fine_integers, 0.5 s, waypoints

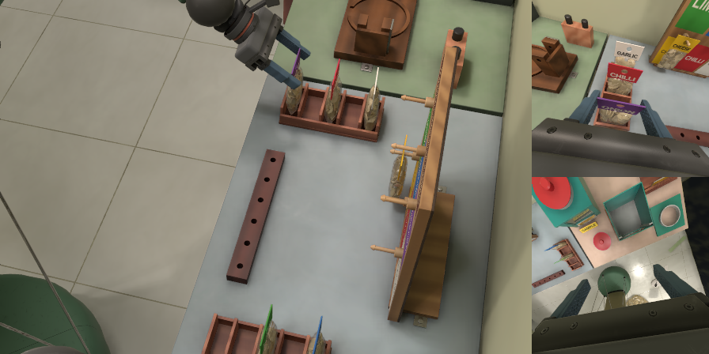R 694 -257 1227, 0 0 -100, 0 -100 0, 110. L 514 598 875, 78 14 -60, 18 -98 0, 69. Base. Camera 901 -349 1950, -25 52 -81, 90 43 -1
69392,-25650,122701,31395,1,-35,11000,51436,59824,87473,-27334,-2471,-13593,6912,0,0,0

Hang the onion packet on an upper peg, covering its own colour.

69351,-25667,122706,31407,0,-34,11000,53146,57036,94193,-27329,-2463,-13601,6813,1,-3,0
